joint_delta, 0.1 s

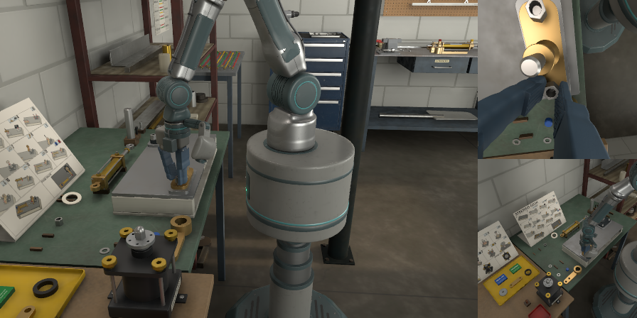R joints -36 21 133 0 26 -30, 338 222 929, -1 -1 -100, -91 40 1, 18. Torso joints 207. Base. Camera 68 1198 1441, 10 -91 -41, -99 -11 0

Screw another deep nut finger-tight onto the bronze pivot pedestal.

R499502498504501657510 B500500500
